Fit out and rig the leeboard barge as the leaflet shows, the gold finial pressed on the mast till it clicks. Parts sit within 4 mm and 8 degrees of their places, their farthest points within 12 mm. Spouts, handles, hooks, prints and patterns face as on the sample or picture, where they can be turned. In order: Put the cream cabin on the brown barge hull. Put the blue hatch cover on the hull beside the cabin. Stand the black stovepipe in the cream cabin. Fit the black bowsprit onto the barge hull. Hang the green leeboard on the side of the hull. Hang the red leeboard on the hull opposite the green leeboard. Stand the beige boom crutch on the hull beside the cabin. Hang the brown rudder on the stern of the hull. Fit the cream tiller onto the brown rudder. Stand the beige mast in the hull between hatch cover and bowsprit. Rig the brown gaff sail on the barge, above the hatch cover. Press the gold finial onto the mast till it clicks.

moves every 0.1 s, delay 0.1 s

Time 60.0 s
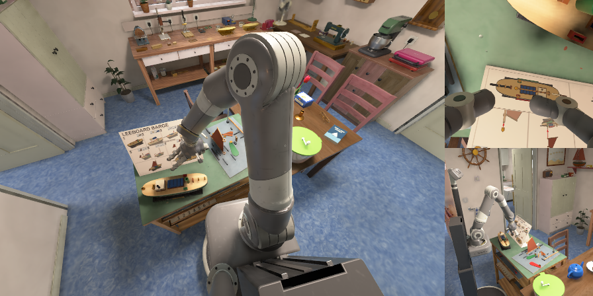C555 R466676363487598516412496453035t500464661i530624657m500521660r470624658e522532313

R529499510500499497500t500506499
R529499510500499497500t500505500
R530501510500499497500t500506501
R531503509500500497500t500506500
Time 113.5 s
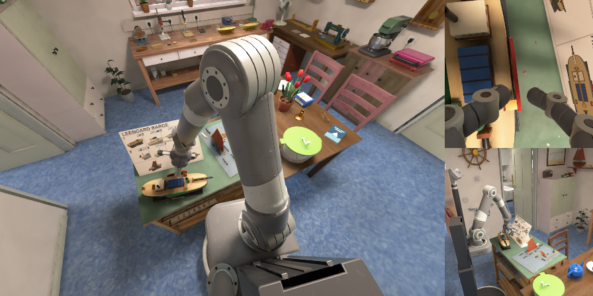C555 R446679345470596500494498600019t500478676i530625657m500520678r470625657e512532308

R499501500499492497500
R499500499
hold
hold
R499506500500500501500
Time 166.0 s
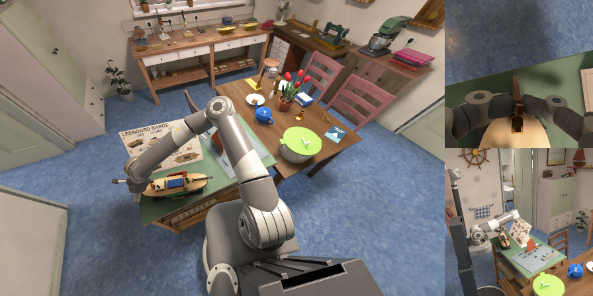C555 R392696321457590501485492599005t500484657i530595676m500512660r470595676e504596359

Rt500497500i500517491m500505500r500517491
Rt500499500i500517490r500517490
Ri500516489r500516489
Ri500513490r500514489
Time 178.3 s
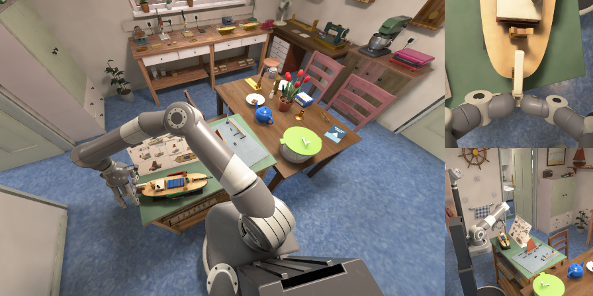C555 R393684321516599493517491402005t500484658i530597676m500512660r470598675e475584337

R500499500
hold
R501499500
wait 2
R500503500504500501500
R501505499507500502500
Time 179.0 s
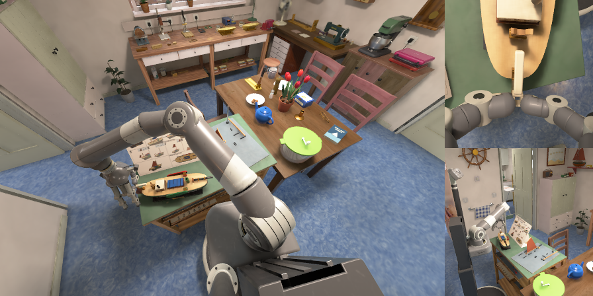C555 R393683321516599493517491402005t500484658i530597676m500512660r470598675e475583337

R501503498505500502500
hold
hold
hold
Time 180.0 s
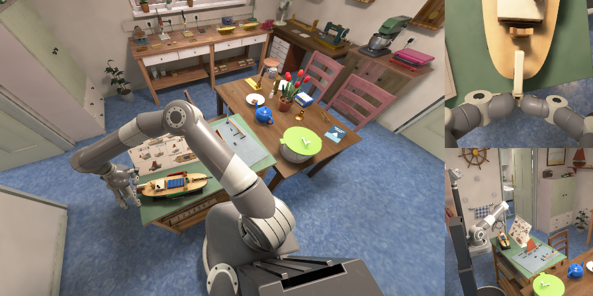C555 R393685321514599500517498401005t500484658i530597676m500512660r470598675e475581335

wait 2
R500500500
R500501500
hold
R500501500
R500502500
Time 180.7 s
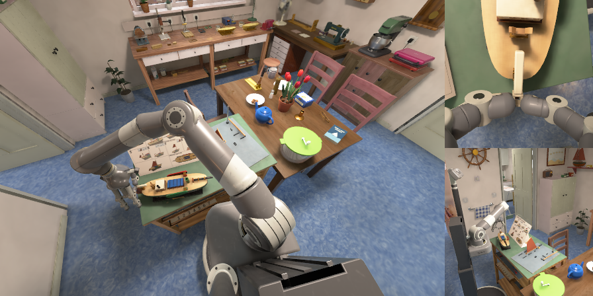C555 R393685321514599500517498401005t500484658i530597676m500512660r470598675e475581335

R500502500
R500502500
R500503500
R501504500
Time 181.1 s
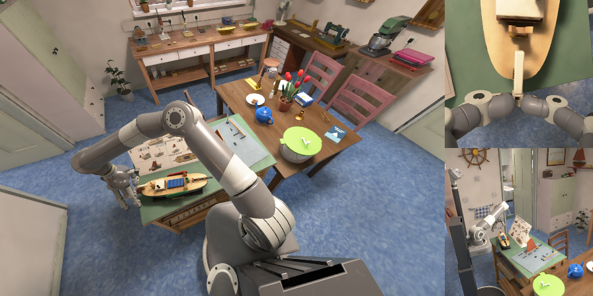C555 R393686321514599500517498401005t500484658i530597676m500512660r470598675e475582335

R501505500
R501506500
R501507500
R501508500
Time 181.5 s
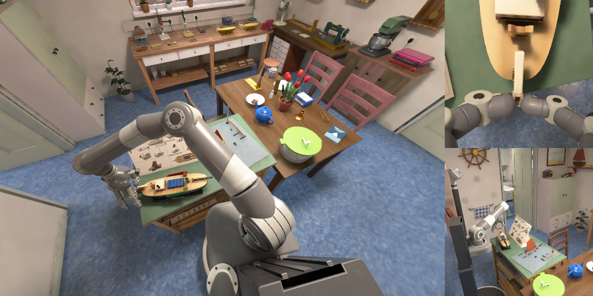C555 R393687320513599500517498401005t500484658i530597676m500512660r470598675e475582335

R501507500
hold
hold
hold
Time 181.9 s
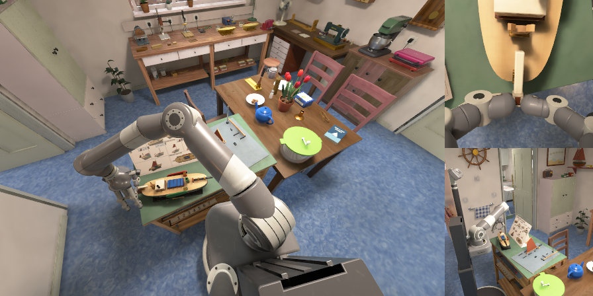C555 R393689321513599500517498401005t500484658i530597676m500512660r470598675e474583336

R500500500
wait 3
Rt500503498m500497499r500499500
R501502500t500501500m500499500r500499500
Rt500499500m500501500r500501500
Rt500497500m500503500r500501500
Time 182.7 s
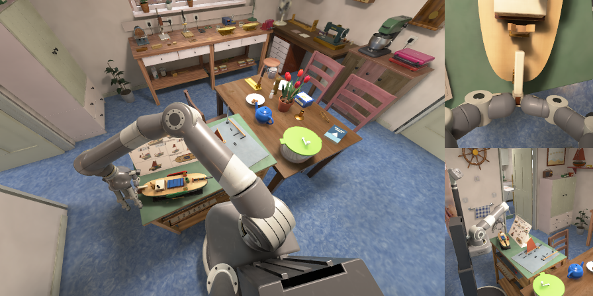C555 R393689321513599500517498401005t500484658i530597676m500512660r470597675e474583336

Rt500495500m500504500
Rt500494500i500505497m500507500r500504498
Rt500495500i500516491r500514492
R500500500t500498500i500517490r500515491
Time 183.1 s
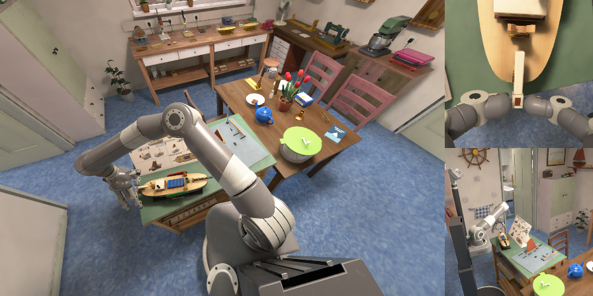C555 R393689321514599500517498401014t500480658i530599675m500517660r470600674e474583336

Ri500516489r500513491
Rr500507495
Ri500507494r500505496
Ri500507495r500513489
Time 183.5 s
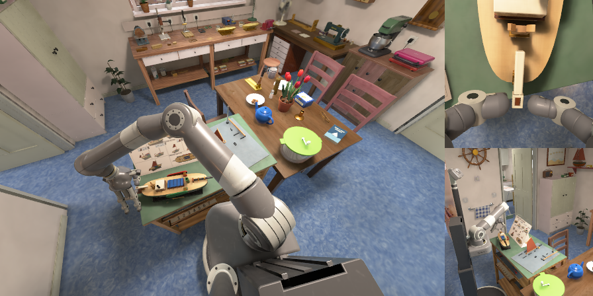C555 R393689321514599500517498401018t500478658i530613667m500519660r470613667e474583336

Rr500510491
Rr500510492
Ri500506494r500505496
Ri500506495r500505496
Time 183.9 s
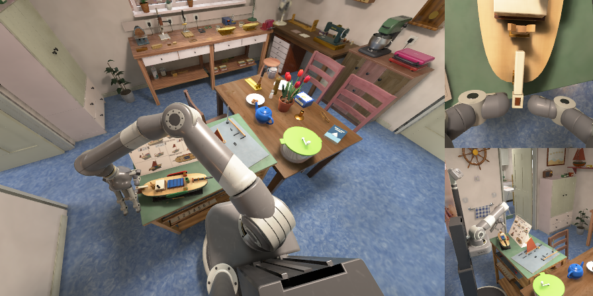C555 R393689321514599500517498401018t500478658i530619662m500520660r470622660e474583336

hold
hold
Rr500501499
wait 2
R501490501
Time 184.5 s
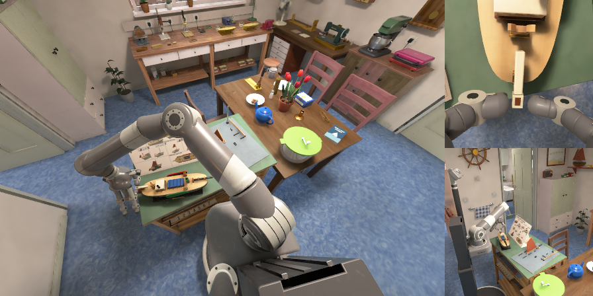C555 R393689321514599500517498401018t500478658i530625657m500520660r470623658e474583336

R503479502
R512471510500496501500t500502499i500499501m500497499r500500499
R523468519500491501500t500501500i500499500m500500501r500502498
R532467527500488501500t500503499i500499501m500496499r500501499e538478517
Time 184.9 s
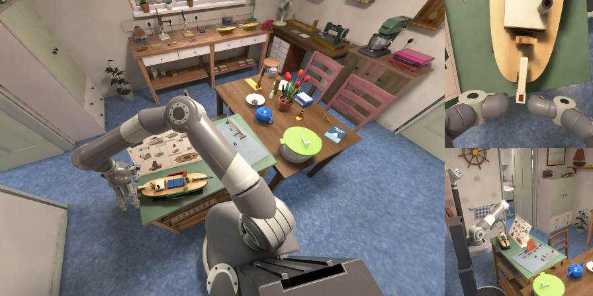C555 R397680324512599501521498402017t500479657i530625657m500519659r470622660e478578336

R536468531500486501500t500505498i500495504m500492497r500499501
R538468532500485501500t500500501i500504496m500500501r500505496
R537468531500486501500t500499501i500503497m500502501r500504496
R537468531500486501500r500504496e546485511
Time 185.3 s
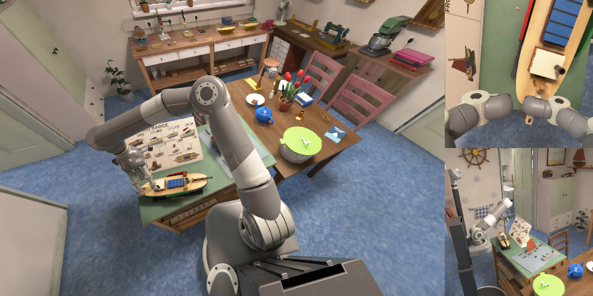C555 R413665337509600504542500409010t500481657i530622659m500515659r470622660e497567343

R538469532499486500500r500503497e547489510
R539471534500485500500r500504496e547491508
R539473534500485501500e548493506
R541477535499484501500e549498506
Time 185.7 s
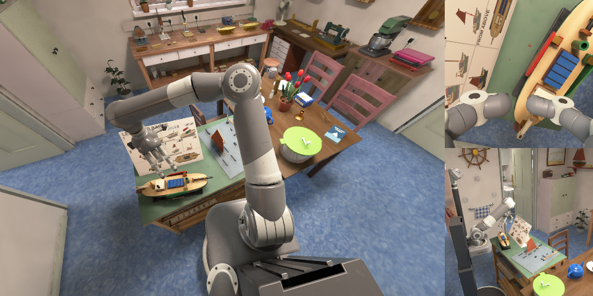C555 R429652351506600506561501421015t500480658i530624657m500518660r470621660e519561347

R543482537499484501500e549504507
R543489537500484501500e548510508
R544494538500483501500e548515508
R544498538499483501500e546519507
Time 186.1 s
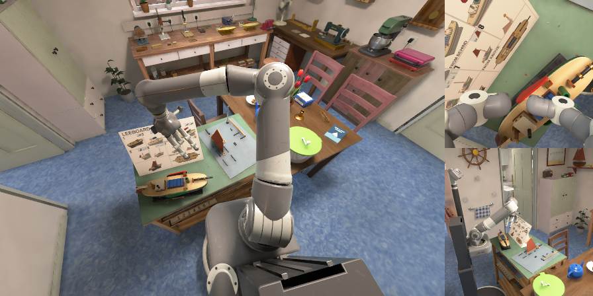C555 R448645367502600506579502439015t500480658i530624657m500518660r470621660e541563350

R544500539499483501500e544523506
R544500538499483501500e541525505
R544500538499483501500e538526503
R545501538499483501500e535527502
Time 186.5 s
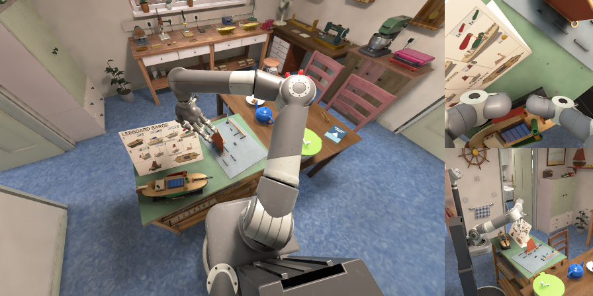C555 R468644384498600504593504462015t500480658i530624657m500518660r470621660e562573353

R544502538499484501500e530527501
R543507537499484501500e526529501
R542515536499484500500e522533502
R540522535499484500500e518536503
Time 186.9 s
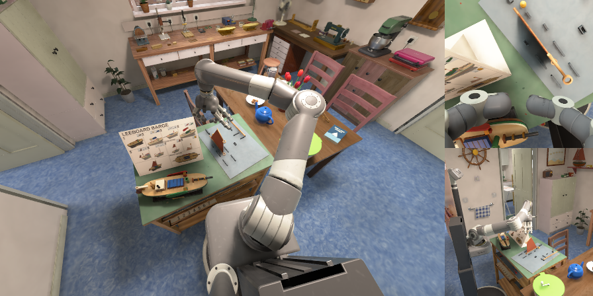C555 R488647401495600501599505488015t500480658i530624657m500518660r470621660e576586353

R538528534499485500500e514536503
R536533532500486500500e511538503
R533536529500487501500e510541502
R532539528499488500500e505538502
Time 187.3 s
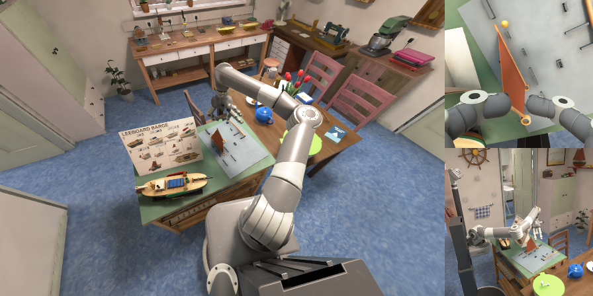C555 R504660416494600498599506511015t500480658i530624657m500518660r470621660e583602355

R531541528499488500500
R530542527500488500500
R530541527500489500500e497536501
R530541527500489500500e493537501
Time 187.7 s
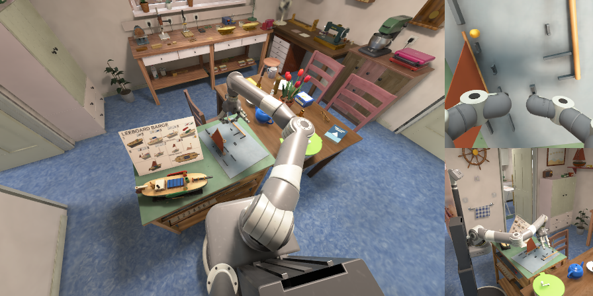C555 R519677428494600494595508529015t500480658i530624657m500518660r470621660e585618355

R529542527500488500500e489534502
R528541526500489500500
R526538524500490500500
R520528519501492499500
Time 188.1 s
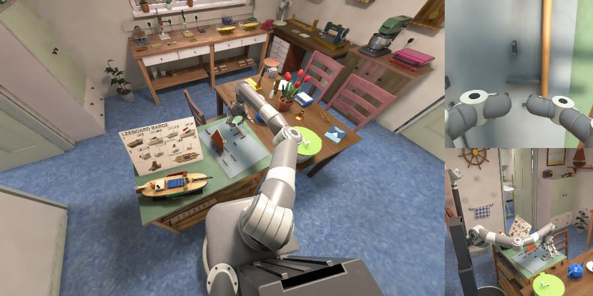C555 R532696439494599491589510545015t500480658i530624657m500518660r470621660e580633356

R512519512501495499500
R504509506
hold
hold
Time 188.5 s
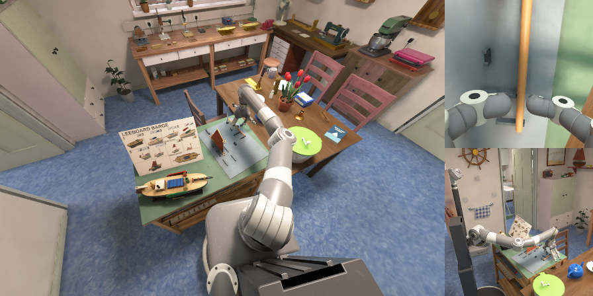C555 R537704444495599490585510551015t500480658i530624657m500518660r470621660e575637358

R500499500501500500500
hold
R500501501
R500508502
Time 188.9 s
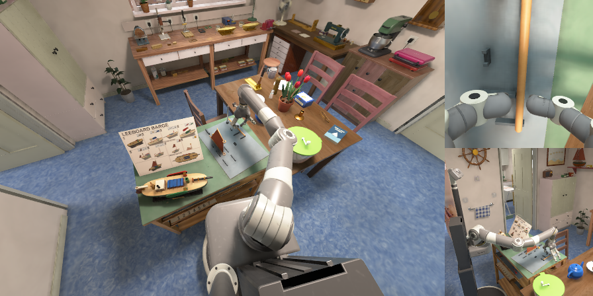C555 R537703444495599491585509551015t500480658i530624657m500518660r470621660e575637357

R500516502501499500500e496511500
R500519501e497514498
R499517501
R499510500
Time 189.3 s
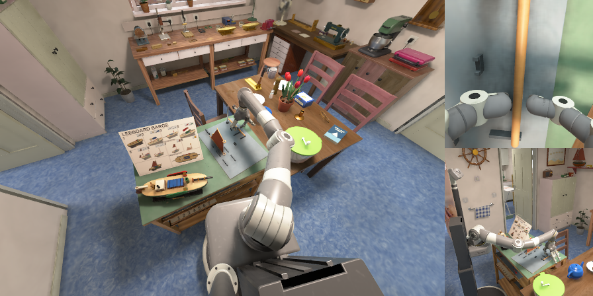C555 R537710445495600492585509552015t500480658i530624657m500518660r470621660e574641357

hold
hold
Rt500504500m500496500r500503497
Rt500505500m500495500
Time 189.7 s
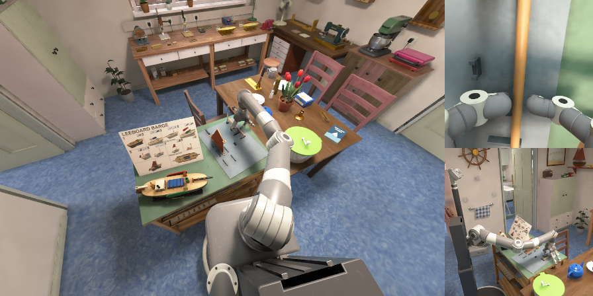C555 R537712445495600492585509552015t500480658i530624657m500518660r470621660e573642357

Rt500505500
Rt500504500m500495500
Rt500504500m500495500
Rt500499500m500499500
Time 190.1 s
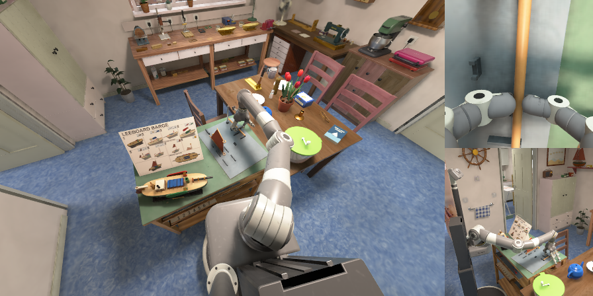C555 R537712445495600492585509552005t500484658i530624657m500513660r470620661e574642357

Rt500500499i500498502m500497498r500503497
Rt500501498i500493506m500496497r500499500
Rr500497502
Rt500504498i500492506m500495498r500497502
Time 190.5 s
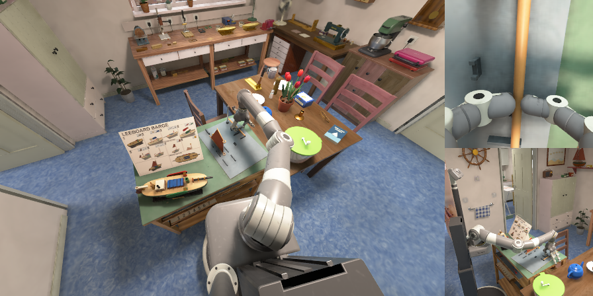C555 R537712444495600492585509552005t500484658i530621660m500512660r470618663e574642357

Ri500492506r500499500
Ri500492506m500496498r500502499
Ri500492505
Rr500504497
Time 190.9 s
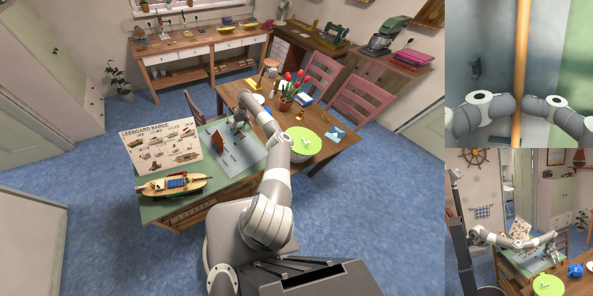C555 R537712445495600492585509552004t500485658i530612667m500512660r470611668e574642357

Ri500496502
R500499500i500499501r500503498
R500492500i500502499m500495498r500505496
R500484500i500505497r500506495
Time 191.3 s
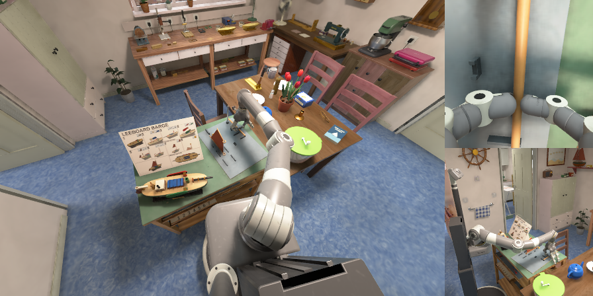C555 R537711444495600492585509552004t500485658i530609669m500512660r470612667e574642357

R500480500i500506496r500506495
R500481500r500506495
R500488500i500503498
Rt500504498i500501499m500494497
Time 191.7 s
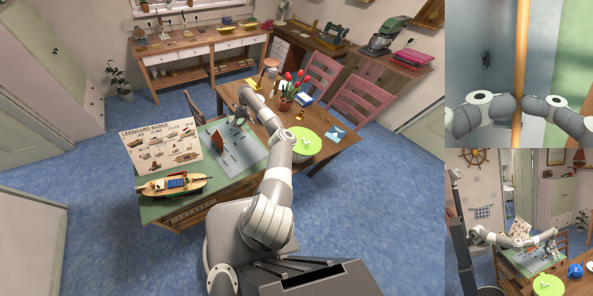C555 R537703445495600492585508552004t500485658i530614665m500512660r470614666e575638358

Rm500493496r500504497
Rt500505498i500499501m500492496
R500498500
R500490500t500506497i500497502m500491495r500501499
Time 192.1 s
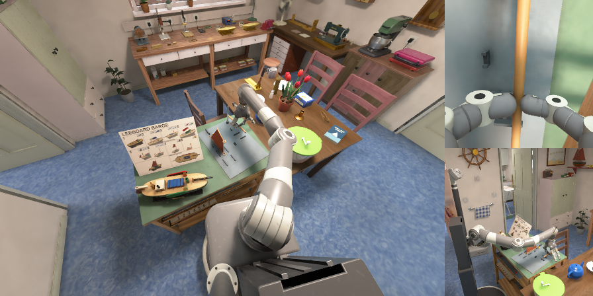C555 R537703445495600492585509552003t500485658i530615665m500512660r470617664e575637358

R500478500m500490494r500499500e501492501
R501462500t500507497m500489494r500499501
R500451500t500507496i500498501m500488493r500497502
R500445500t500508496i500497502m500487493r500494504
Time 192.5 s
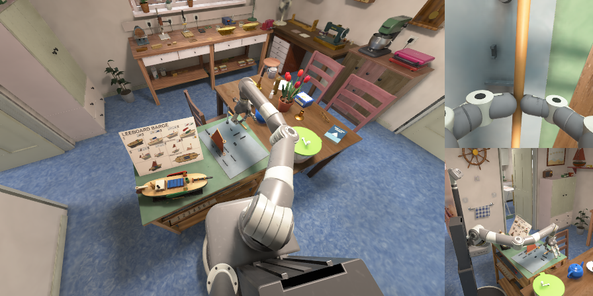C555 R537691445495600492585509552003t500485658i530611667m500512660r470617663e576633358

R499443499t500508495m500486492r500498502e498466504
R496443496500502500500t500509495i500497502
R490445492501503500500i500497502m500485491r500505496
R481452484503505501500t500510494i500497502m500484490e511474493
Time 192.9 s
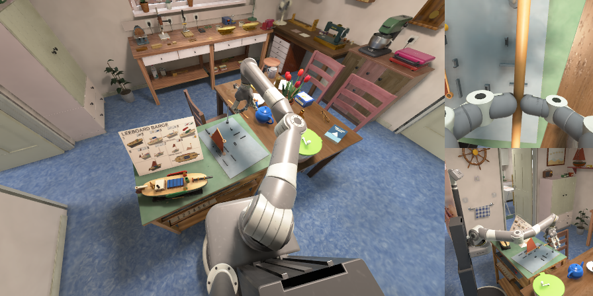C555 R536665443495600493586508551003t500485658i530608669m500512660r470612668e577617359

R470463475505508502500
R463478468506511503500i500497502m500482489r500503498
R458489464507512503500e521494488
R455497463508512504500t500511493i500497502m500481488r500503498e517500490
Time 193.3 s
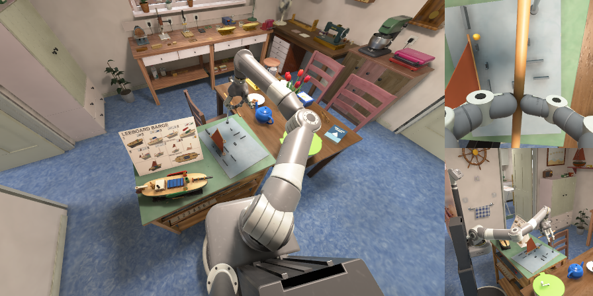C555 R522651432492600504592506539003t500485658i530605671m500512660r470610669e584607355

R453500464510511504500e513502492
R452501465513510504500t500512493i500497501m500480487e508501495
R451500466515509504500e503498498
R451502467517509504500t500513492i500498501m500478486r500498501e498496501
